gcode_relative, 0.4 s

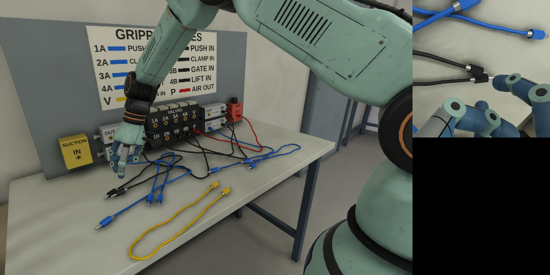R 551 227 82, 1 34 -94, 2 94 34, 34, tips 0 28 102, 20 12 147, -20 12 147. Base. Camera -42 385 413, 72 -58 -37, -63 -78 -1

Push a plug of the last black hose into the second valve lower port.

G91 G1 X6.5 Y-19.4 Z-51.3 A-6.9 B0.4 C-0.5 S33.6
